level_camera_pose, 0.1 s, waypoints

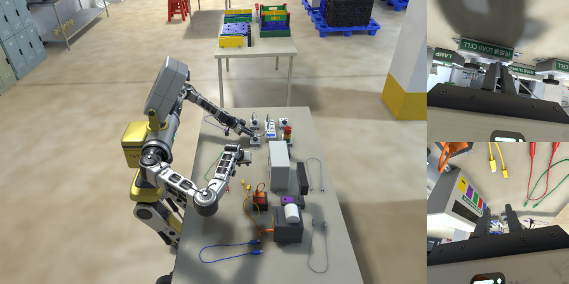R 77 1028 1173, 24 83 50, -97 17 19, 31. L 160 1159 1599, 80 59 -6, 8 0 100, 13. Base. Camera 1208, -4 60 80, 100 7 0
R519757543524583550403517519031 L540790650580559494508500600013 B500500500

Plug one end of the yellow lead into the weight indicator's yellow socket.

R512759542509588546402501518031 L539793650578562494508500600000
